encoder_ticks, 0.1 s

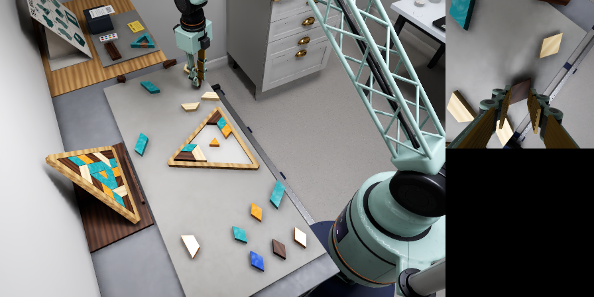R joints 26 44 87 0 49 -8, 812 -374 63, 1 0 -100, -32 -95 -1, 32. Torso joints 72. Base. Camera 401 526 926, 19 -55 -81, -95 -31 -1
2340,2546,3043,2054,2600,1962,32,72,0,0,2048

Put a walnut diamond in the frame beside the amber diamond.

2330,2515,3080,2049,2599,2008,22,72,0,0,2048
